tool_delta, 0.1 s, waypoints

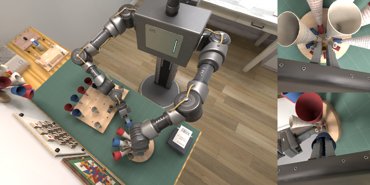R -114 829 140, 35 51 -78, -17 86 48, 9. L -60 842 20, -10 100 -1, -4 1 100, 14. Base. Camera 925, -6 91 40, 100 7 0

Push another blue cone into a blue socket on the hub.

R499503497499499500497 L502505502500500501496 B500500500
